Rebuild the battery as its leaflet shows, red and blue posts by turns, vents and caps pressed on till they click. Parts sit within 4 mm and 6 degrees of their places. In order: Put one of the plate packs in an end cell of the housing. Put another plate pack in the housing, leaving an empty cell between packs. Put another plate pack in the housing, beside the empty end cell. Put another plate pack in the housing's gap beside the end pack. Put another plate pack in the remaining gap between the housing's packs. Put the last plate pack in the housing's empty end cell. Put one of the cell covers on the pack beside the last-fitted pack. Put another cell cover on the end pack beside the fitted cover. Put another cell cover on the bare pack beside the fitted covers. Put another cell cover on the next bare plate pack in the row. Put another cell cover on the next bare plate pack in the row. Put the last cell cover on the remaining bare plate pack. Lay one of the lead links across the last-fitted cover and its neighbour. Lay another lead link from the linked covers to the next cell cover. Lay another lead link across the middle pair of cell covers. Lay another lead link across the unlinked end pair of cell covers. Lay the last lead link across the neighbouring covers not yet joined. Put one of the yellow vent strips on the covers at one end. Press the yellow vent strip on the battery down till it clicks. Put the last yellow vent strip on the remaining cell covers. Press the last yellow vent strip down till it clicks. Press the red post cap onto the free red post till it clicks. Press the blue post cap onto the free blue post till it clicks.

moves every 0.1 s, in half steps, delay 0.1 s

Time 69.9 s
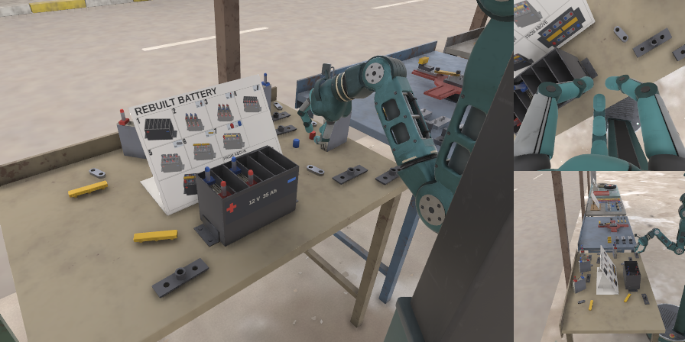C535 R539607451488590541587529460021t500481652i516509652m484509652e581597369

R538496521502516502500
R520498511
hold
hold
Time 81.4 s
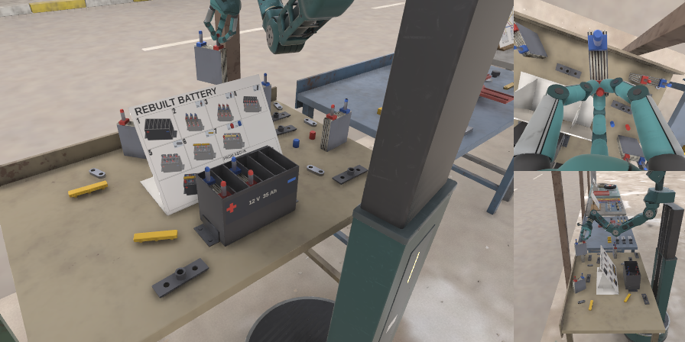C535 R468578553470593521587518545006t500491651i509505652m488507651e518561495

Ri460478457m539479464 B493500492
Ri459478457m539480464 B481500477
R509488494i459478457m539480464 B467501459
R518484491i459478457m539480465 B456502445
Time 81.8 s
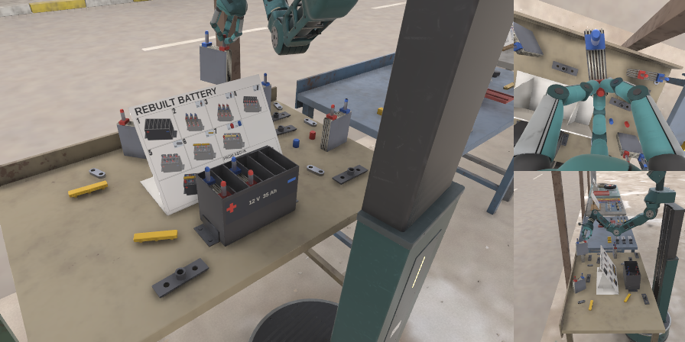C535 R475579554471593522589518542005t500491651i509505652m488507651e523561493

Ri459478457m539480465 B448503437
Ri459478457m539480465 B445503435
Ri459478457m539480465 B447503438
R493492495i459478457m539480465 B454502445
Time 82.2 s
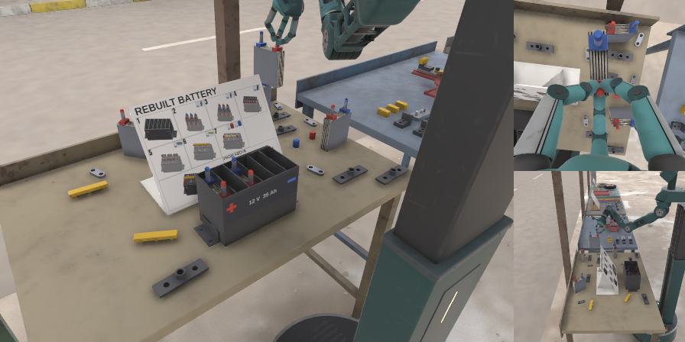C535 R521578548475593528595519524006t500491651i509505652m488507651e551561482

Ri459478457m539480465 B465501458
R491496503i459478457m539480465 B478501473
R493496504i459478457m539480465 B490500490
R493496504i459478457m539480465 B489500507
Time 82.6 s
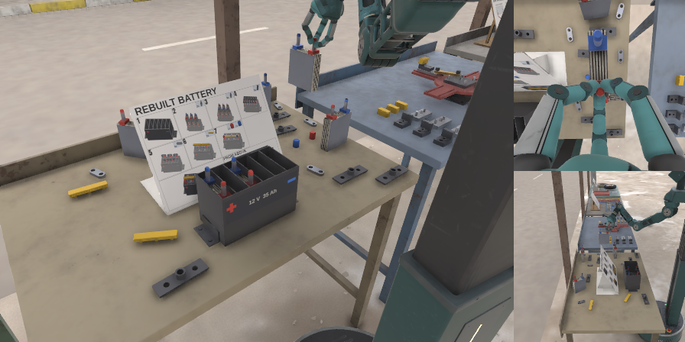C535 R544577540478593530597518513006t500491651i509505652m488507651e571561469

Ri459478456m539480465 B476500519
R498492493i459479457m539480465 B460499528
R505482476i459479457m539480465 B450499535
Ri459479456m539480464 B444498538
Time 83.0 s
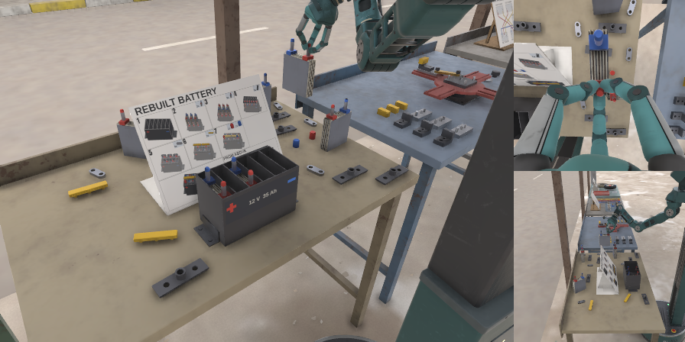C535 R538580531477593528597518519006t500491651i509505652m488507651e571561460

Ri459479457m539480465 B443498538
Ri459479456m539480465 B449499534
Ri459479456m539480465 B460499526
Rt500529478i459478456m539481465 B475500518
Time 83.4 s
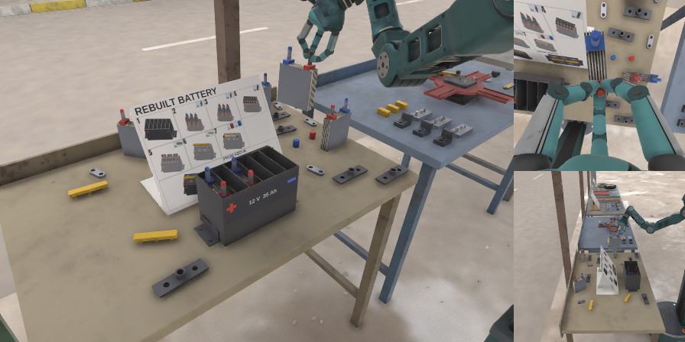C535 R536577501474593527594518529006t500491651i509505652m488507651e574562439

R496500513i459479456m539481465
Ri459479456m539481465
Ri459479456m539481465
Ri459479456m540481465
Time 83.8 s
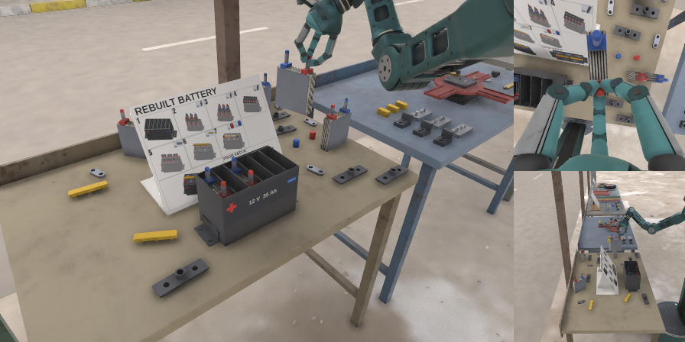C535 R534578499473593525593518531005t500491651i509505652m488507651e575561433

R506490492i459479456m540481465
Ri459479456m540481465
Ri459479456m540481465
Ri459479455m540481465
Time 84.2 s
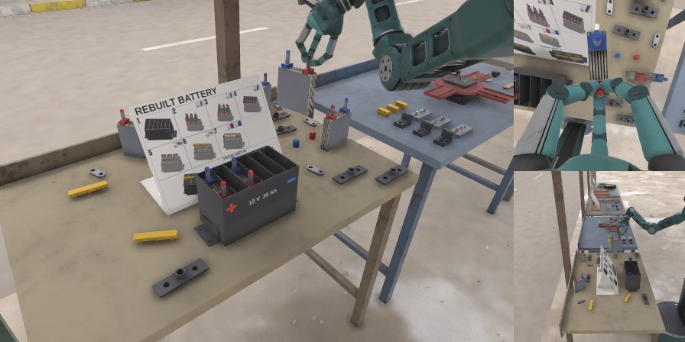C535 R535578498473593526593518531006t500491651i509505652m488507651e575562433

Ri459479455m540481465
Ri459479455m540481465
R502490492i458479455m540481465
R496490480i458479455m540481465
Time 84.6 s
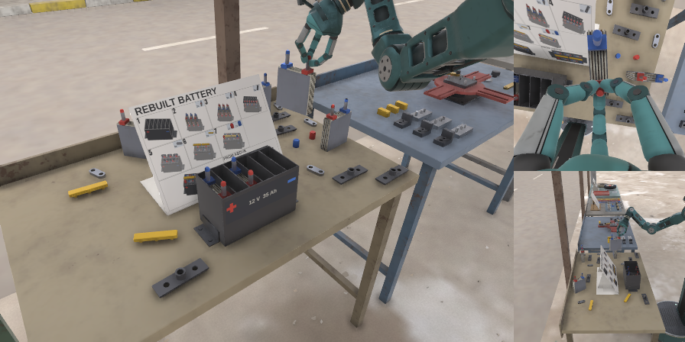C535 R534578499473593525593518531005t500491651i509505652m488507651e575562433

R489490468501504503500i458479455m540481465
R481492453501506503500i458479455m540481465
R472494439504506502500i458479455m540481465
R466494425504508502500i458479455m540481465
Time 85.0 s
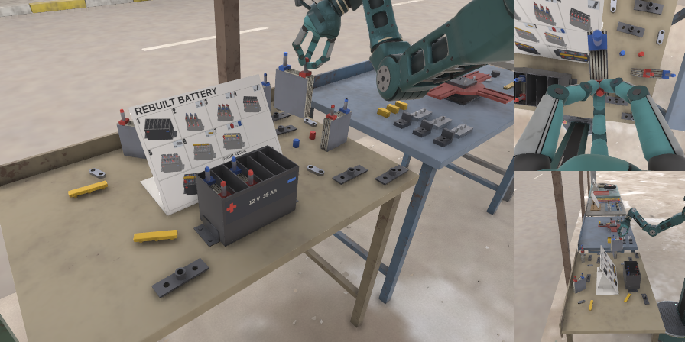C535 R531578491474593526594518528005t500491651i509505652m488507651e574565430

R462492411501508503500i458479454m540481465
R460492402501510503500i458479454m540481465
R460494397501510503500i458479454m540481465
R463496396501510503500i458479454m540481465
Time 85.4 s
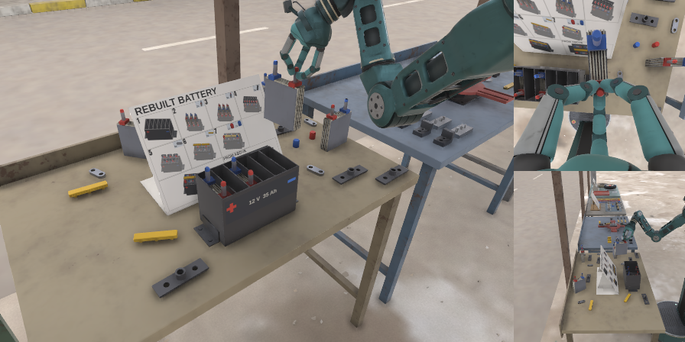C535 R523579473476593528596518522005t500491651i509505652m488507651e569575419

R466496398501512503500i458479454m540481465
R471498402501512503500i458479454m540481465
R473500411503510504500i458479454m540481466
R479502425504508502500i458479454m540481466
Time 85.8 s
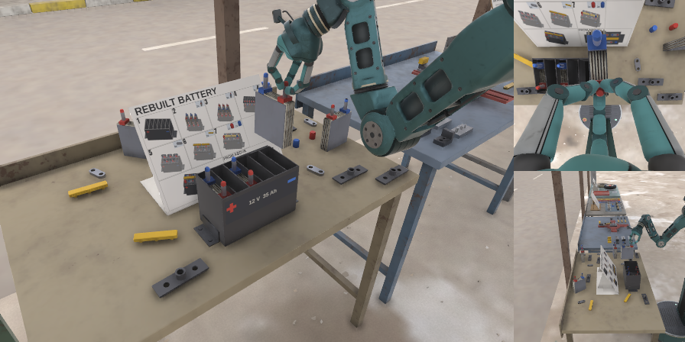C535 R515580452478593529597518513005t500491651i509505652m488507651e564583406

R486502439502506501500t500529479i458479454m540481466
R493502456501504503500i458479454m540482466
R496502471i458479454m540482466
R498504486i458479454m540482466
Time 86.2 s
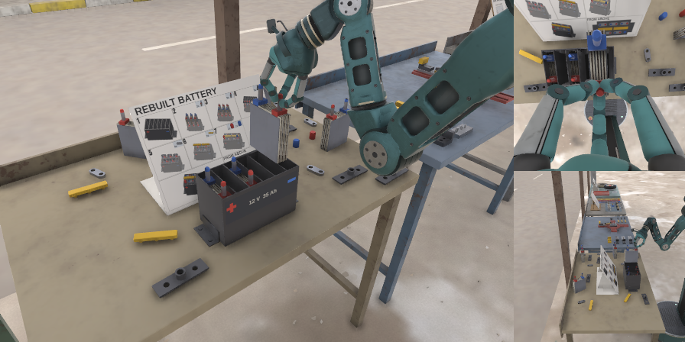C535 R512582440479593530598519509006t500491651i509505652m488507651e562587397

R501504494i458479454m540482466
R503504499i458479454m540481465
R503502499i458479453m540481465
R502498496i458479454m540482466
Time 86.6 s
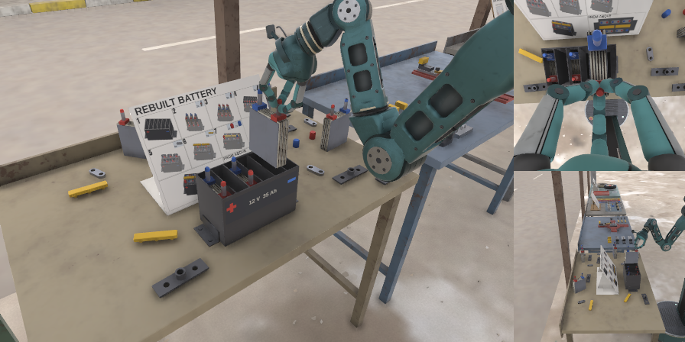C535 R512584440479593530598519509006t500491651i509505652m488507651e563588394

R502496496i458479453m540481465
R502494496504500502500i458479453m540482466
Ri458479453m540482466
Ri458479453m540482465
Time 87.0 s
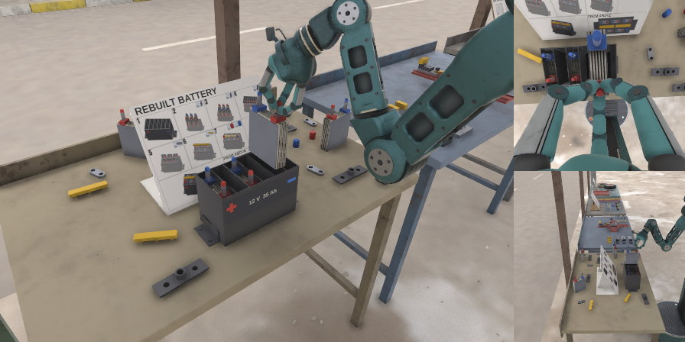C535 R511585440480593530598518509006t500491651i509505652m488507651e564589393

Ri458479453m540482466
Ri458479453m540482466
Ri458479453m540482465
R504492497i458479453m540482466
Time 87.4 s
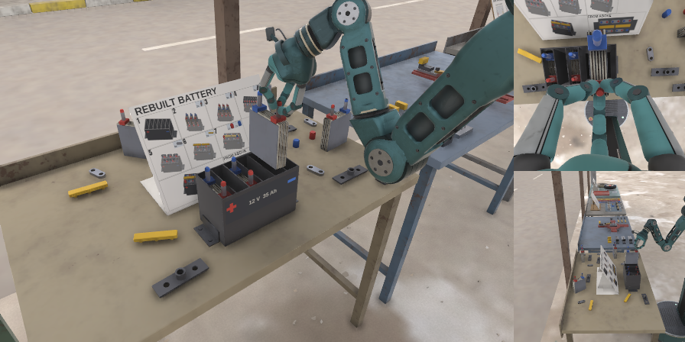C535 R511585440479593530598518510006t500491651i509505652m488507651e564589393

Ri458479453m540482466
R503492499i458479452m540482465
R503492499i457479452m540482465
Ri457479452m540482466
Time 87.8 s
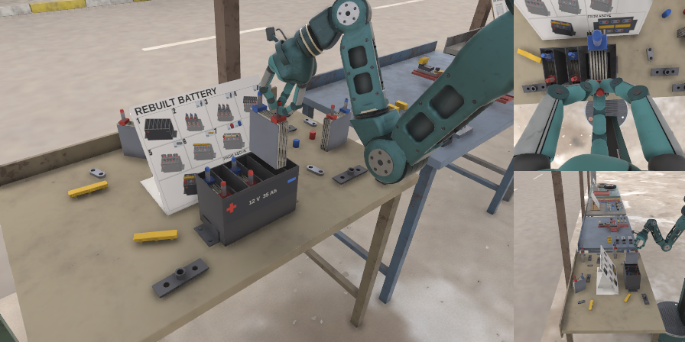C535 R512585440480593530598518510006t500491651i509505652m488507651e564589393

Rt500528479i457479452m540482465
R502498496i457479452m540482466
R500506496i457479452m540482466
R500514496i457479452m540482465
R502516496i457479452m540482465
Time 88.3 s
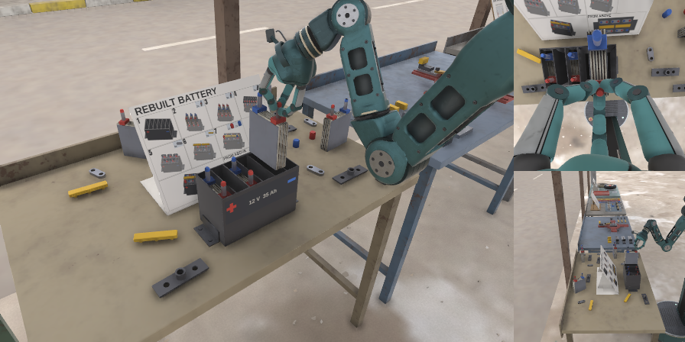C535 R511587440479593531598518510006t500491651i509505652m488507651e564589392

R502514496i457479452m540482466
R502510496i457479451m540482465
R502504496i457479452m540482466
R504498497i457479451m540482465
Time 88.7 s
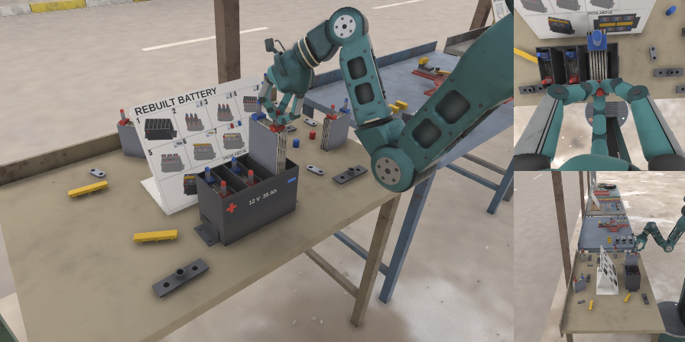C535 R511591440479593530598518510005t500491651i509505652m488507651e567591389

Ri457479451m540482466
Ri457479452m540482466
Ri457479451m540482466
R502502496i457479451m540482466
R502518496t500528480i457479451m540482466
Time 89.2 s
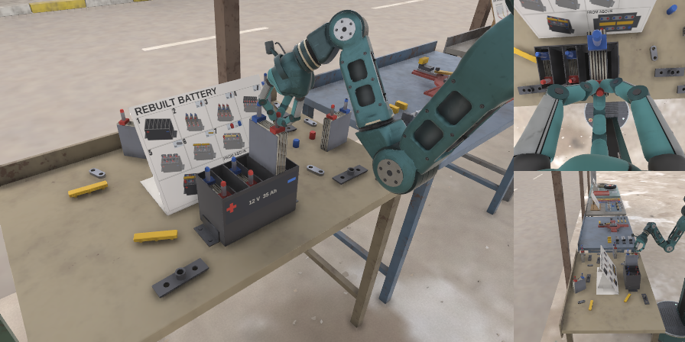C535 R511592440480593530598518510006t500491651i509505652m488507651e567591389

R502536496i457479451m540482465
R500550496i457479451m540482465
R500558496i457479451m540482465
R503562495i457479451m540482466
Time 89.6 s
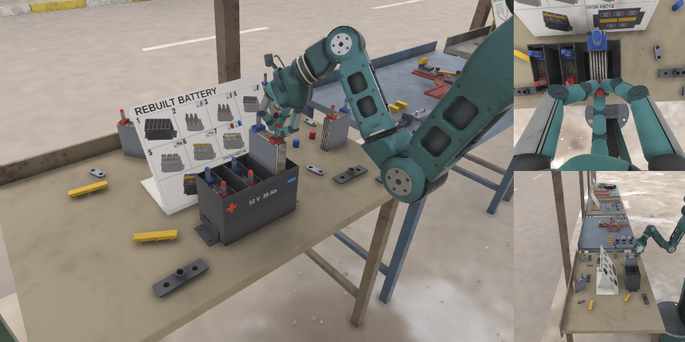C535 R511601439480593530598518509005t500491651i509505652m488507651e571593384

R503562495i457479451m540482466
R502562496i457479451m540482466
R502554496i457479451m540482466
R502542496i457479451m540482466
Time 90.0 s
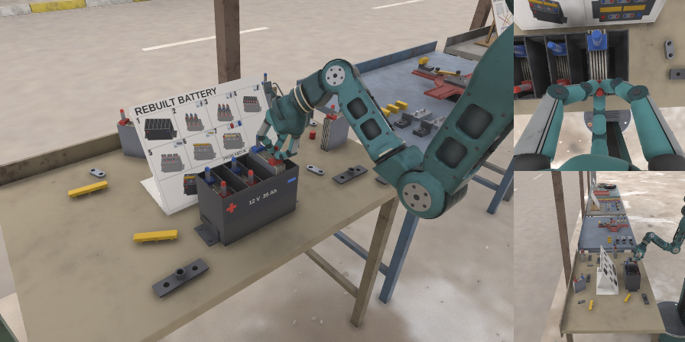C535 R511616439480593530598518509006t500491651i509505652m488507651e576596377

R502526496i457479451m540482466
R502514496i457479451m540482466
R501504498i457479451m540482466
Ri457479451m540483467
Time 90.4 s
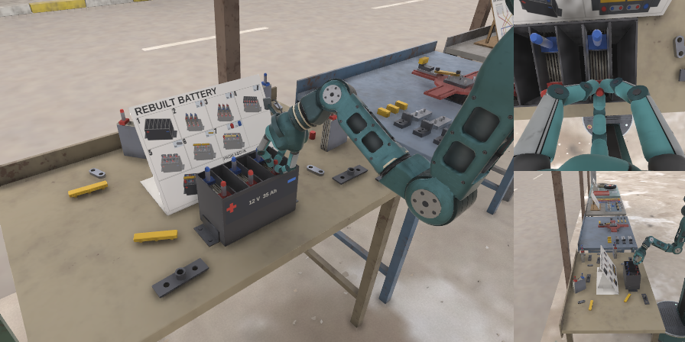C535 R511625439480593531598518510006t500491651i509505652m488507651e578596374

Ri457479451m540483467
Ri457479450m540483467
Rt500527481i458478455m538482469
R503502499500500500500t500514492i475488482m521491488
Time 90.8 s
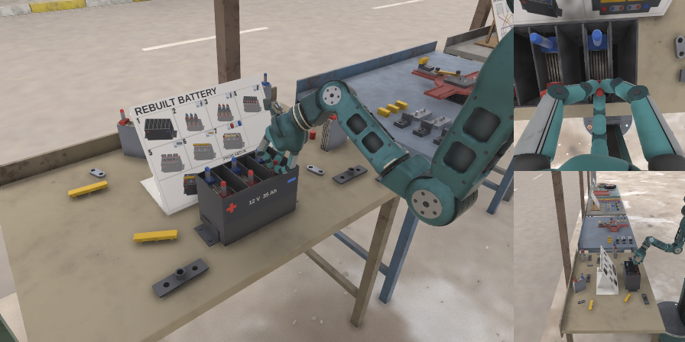C535 R511625439479593531598518510006t500491651i509505652m488507651e578596374

Rt500499500i499500500m501500500
Ri501500500m499500500
Rt500499500i501501500m498501500
Rt500499499i501501499m498501500
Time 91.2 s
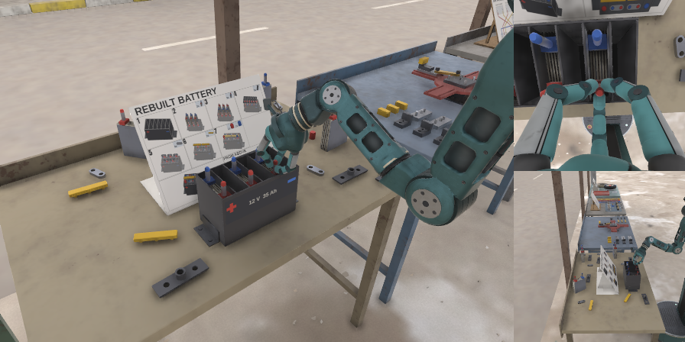C535 R511624439480593530598518510009t500488652i510506653m487508652e578596374

Rt500498499i502501499m497502500
Rt500497499i503502499m497502500
Ri502501500
Rm497502500
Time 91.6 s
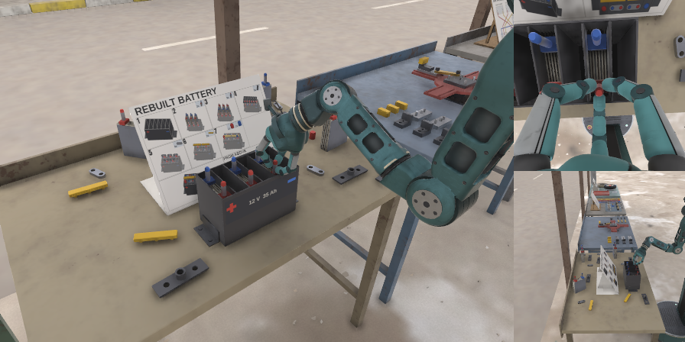C535 R511625439479593531598519510013t500486651i512507652m485508651e578596374

Rm497502501
R498492499m496502501
R498480499
R500460500t500500501i501501500m498501501
R500440500t500499501i502501500m501499501
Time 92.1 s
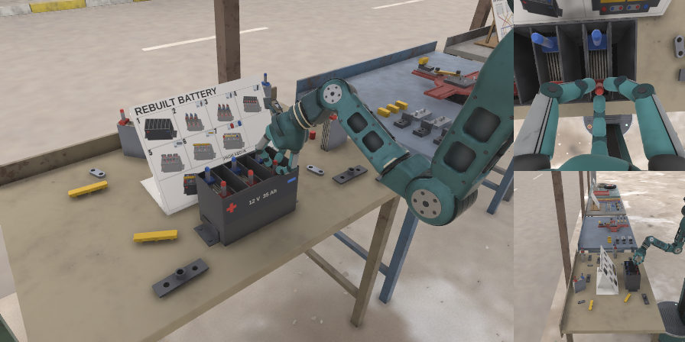C535 R511623439479593531598518509018t500485651i513508653m482510651e578596374

R482428496t500498501m503498501
R456424489498500499500
R433428482496500498500m502499500
R420434480494500495500t500499500
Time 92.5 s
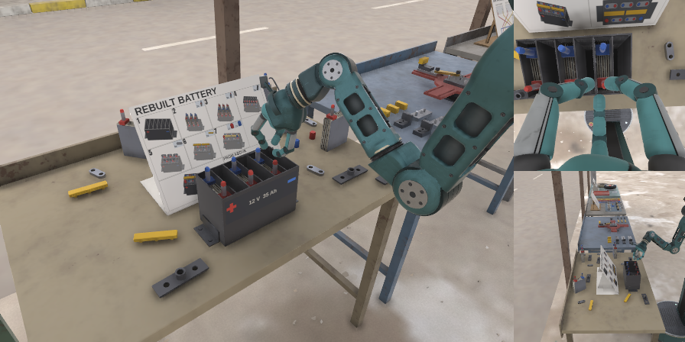C535 R507609438479593530598519510019t500483652i515509653m484509652e572594380

R417436478492500494500
R417436478490500493500
R422440481488500492500
R430446483487498494500
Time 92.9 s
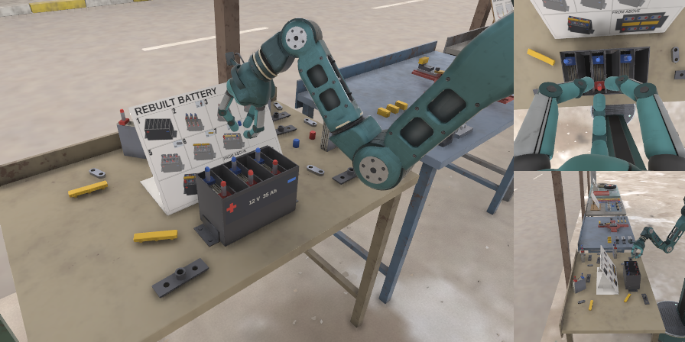C535 R490595433484595525599515509019t500482652i515509653m484509652e554587390

R443456485491498496500
R456466489493500496500
R474480494
R490492497498500499500
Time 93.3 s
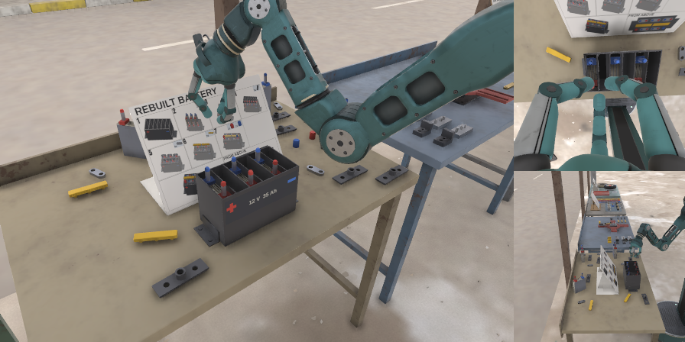C535 R477585430488598518599511508019t500482652i515509653m484509652e540577395

hold
hold
hold
hold
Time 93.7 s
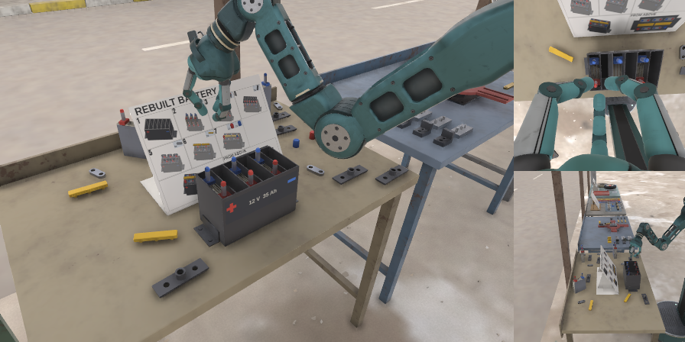C535 R476584429489598517599510508019t500482652i515509653m484509652e539576395

hold
R499502502
hold
R499502502
hold
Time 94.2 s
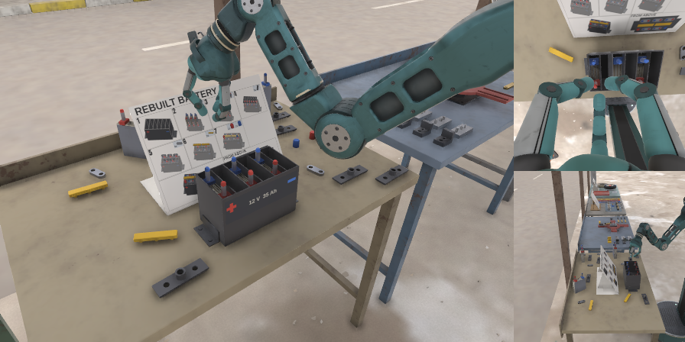C535 R475584430489598517599510508019t500482652i515509653m484509652e539576395

hold
B501500500
B506500500
B515500500
B526500498
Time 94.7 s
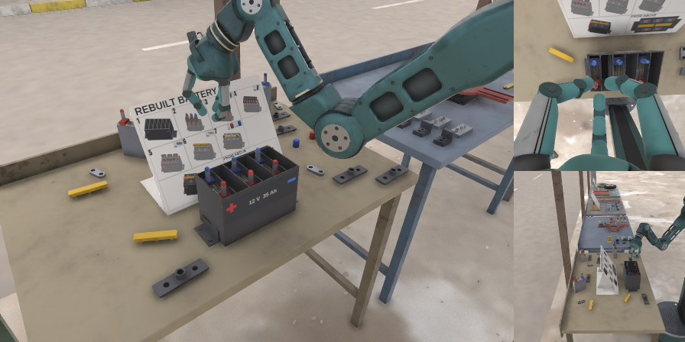C535 R475584430488598518599510508019t500482652i515509653m484509652e538576396

B537500494
B546499493
B553499494
B559499495
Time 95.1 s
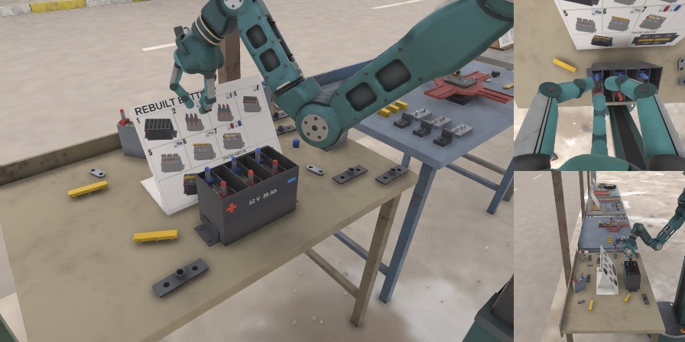C535 R465584441488598518599510509019t500482652i515509653m484509652e529576407

B564499496
B567499497
B568499498
B568499499
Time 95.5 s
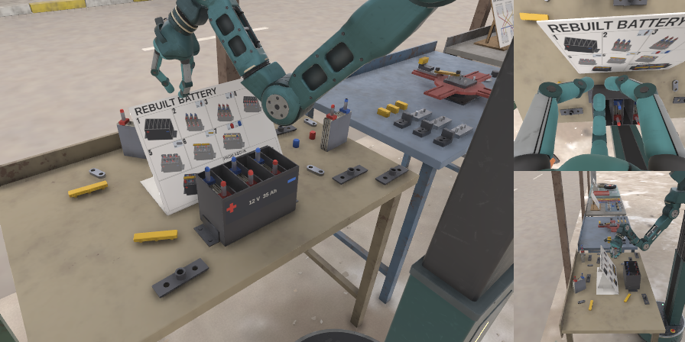C535 R450584463488598518599510508019t500482652i515509653m484509652e513576429

B566499499
B561499500
B556499500
B549499501
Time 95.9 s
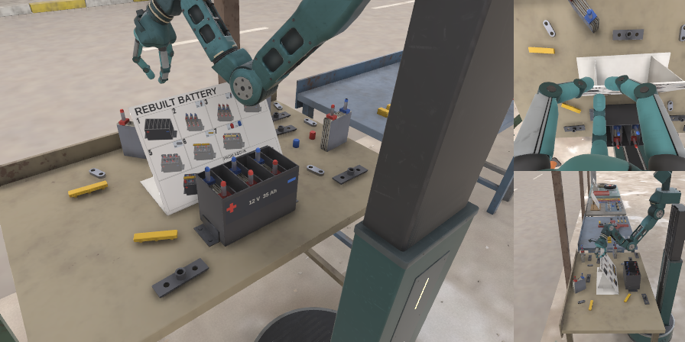C535 R432585487489598517599510508019t500482652i515509653m484509652e496576452

B540499502
B531499502
B521499502
B510499502
